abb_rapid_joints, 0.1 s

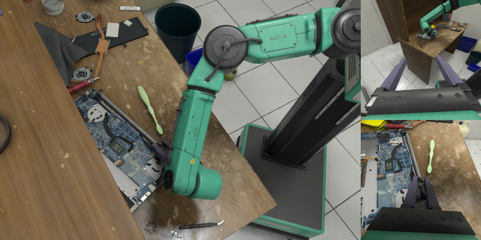R joints 60 74 -89 76 -123 101 145, 263 -523 31, -56 -54 -63, -68 73 -2, 18. L joints 29 39 -9 105 112 -88 131, 457 86 254, -4 -94 -34, -100 3 6, 80. Torso joints 717. Camera 645 -463 878, -49 -3 -87, -24 97 10
T_ROB_R: MoveAbsJ [60.0,73.8,-88.9,75.9,-123.3,101.5,145.4], vmax, fine, tool0;
T_ROB_R: g_MoveTo 18.0;
T_ROB_L: MoveAbsJ [29.2,38.8,-8.9,105.4,112.1,-87.7,131.4], vmax, fine, tool0;
T_ROB_L: g_MoveTo 80.0;
Set_torso [717.5];

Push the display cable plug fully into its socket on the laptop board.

T_ROB_R: MoveAbsJ [60.2,74.3,-88.9,76.9,-123.5,101.7,145.2], vmax, fine, tool0;
T_ROB_R: g_MoveTo 13.3;
